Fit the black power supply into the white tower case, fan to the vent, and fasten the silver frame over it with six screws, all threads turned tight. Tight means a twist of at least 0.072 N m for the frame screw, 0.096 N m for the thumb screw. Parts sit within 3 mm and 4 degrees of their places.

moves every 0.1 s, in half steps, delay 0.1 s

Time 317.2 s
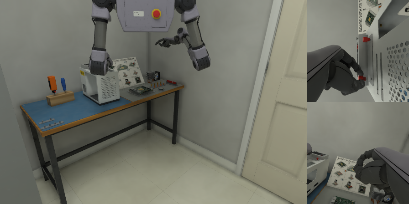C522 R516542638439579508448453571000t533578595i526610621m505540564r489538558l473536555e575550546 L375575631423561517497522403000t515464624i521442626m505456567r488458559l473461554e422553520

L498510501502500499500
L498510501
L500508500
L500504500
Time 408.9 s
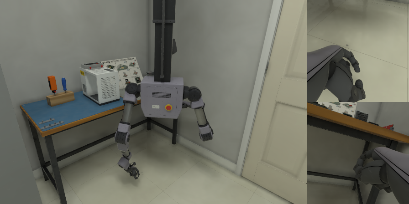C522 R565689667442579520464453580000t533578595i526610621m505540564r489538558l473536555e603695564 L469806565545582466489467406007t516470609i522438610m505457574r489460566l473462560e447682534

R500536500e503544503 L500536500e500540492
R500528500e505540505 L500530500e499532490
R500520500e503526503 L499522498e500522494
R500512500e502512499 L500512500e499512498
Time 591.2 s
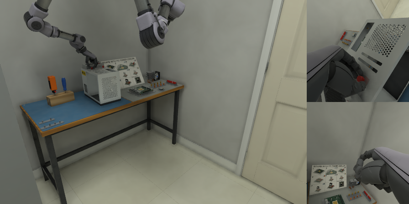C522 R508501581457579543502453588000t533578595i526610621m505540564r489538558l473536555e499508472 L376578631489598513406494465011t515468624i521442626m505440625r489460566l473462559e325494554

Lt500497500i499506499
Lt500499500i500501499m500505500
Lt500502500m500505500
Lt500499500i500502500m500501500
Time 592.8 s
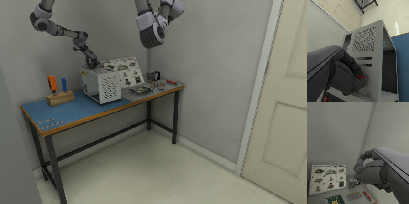C522 R508501581457579543502453588000t533578595i526610621m505540564r489538558l473536555e499508472 L376578632489598514404486523004t518464624i521443626m505447624r488459557l473461552e328495566

Lt497483493i499514494m500506497r500499499l500499499
Lt497481493i499515494r500499499l500499499
Lt498486495i499511496m500505498
Lt499495499i500504499m500502499
Lt500501500i500499500m500499500r500501501l500501501
hold
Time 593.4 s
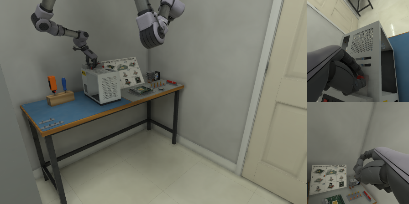C522 R508501581457579543502453588000t533578595i526610621m505540564r489538558l473536555e499508472 L376578632489598514404486523007t519465624i521441626m505446624r488458556l472461551e328495566

Lt499501500m500499500
L499500498t500501500i500500499m500499500
Lt500503500i500498500m500497500
Lt499507500i501493500m500492500r500500502l500500502
Lt498505500i501494500m500490500r500501505l500501505
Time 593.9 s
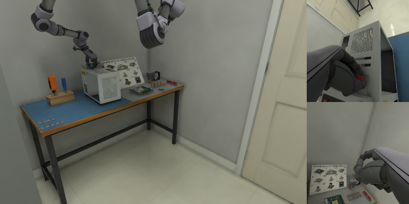C522 R508501581457579543502453588000t533578595i526610621m505540564r489538558l473536555e499508472 L376578631489598514404486523014t518469624i522438626m505441625r488459557l473461552e328495566

Lt497503500i500497499r500501506
Lt498499500m500498500r500501506l500501505
Li500501500m500501501r500500504
Lt499499500
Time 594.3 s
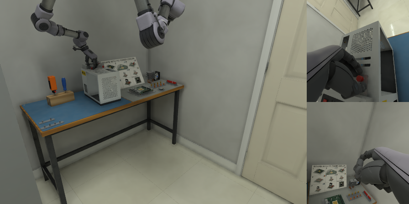C522 R508501581457579543502453588000t533578595i526610621m505540564r489538558l473536555e499508472 L376578631489598514404486523020t516471624i522435625m505435625r489460565l473462558e328495566

Lr500500501l500500501
Lr500500501
L500500500500494500500
L500500500503468495500
L499500498506438492500
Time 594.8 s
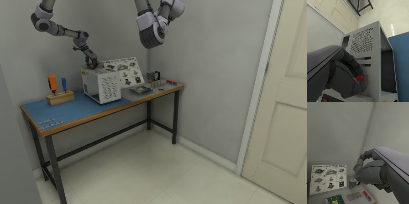C522 R508501581457579543502453588000t533578595i526610621m505540564r489538558l473536555e499508472 L376578632489598513402487515020t515470624i522435625m505436626r489460566l473462559e327494565

L501500496510422489500
L503500497510422489500
L504500499506450492500
L502500501503480495500
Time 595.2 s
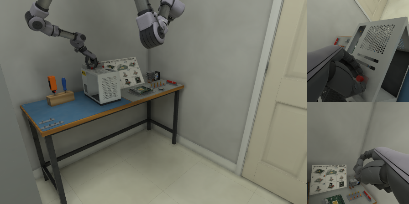C522 R508501581457579543502453588000t533578595i526610621m505540564r489538558l473536555e499508472 L376578631489599513405493469020t515470624i522435625m505436626r489460566l473462559e325494554

hold
hold
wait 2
Lt500498501i500504500m500504500
Lt500496501i499505500m500506500
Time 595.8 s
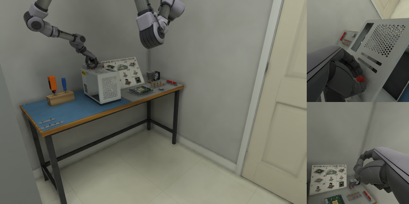C522 R508501581457579543502453588000t533578595i526610621m505540564r489538558l473536555e499508472 L376578631489599513406494466019t515470624i522436626m505436626r489460566l473462559e325494554

Lt500495500i499506500m500506500
Lt500494500i499506500m500506500
Lt500494500i499506500m500506500
Lt500498499i500503499m500502499
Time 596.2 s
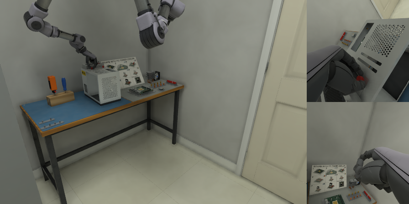C522 R508501581457579543502453588000t533578595i526610621m505540564r489538558l473536555e499508472 L376578631489599513406494466008t515466625i521442626m505443626r489460566l473462559e325494554

Lt501490496i500505498m500504497r500500499l500500499
Lt502481492i499508496m500508495r500500497l500500497
Lt503476490i499511495m500511494
Li499511495r500500497l500500498
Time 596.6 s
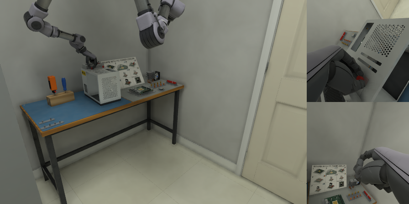C522 R508501581457579543502453588000t533578595i526610621m505540564r489538558l473536555e499508472 L376578631489599513406494466005t515464624i521443625m505444625r489460564l473462557e325494554

L500498500501510502500t502482493i499510496m500509495r500500497l500500498
L500498500497528505500t501485495i499508498m500507497l500500498
L500498500496544507500r500500497l500500498
L500498500494552508500i499509497l500499498
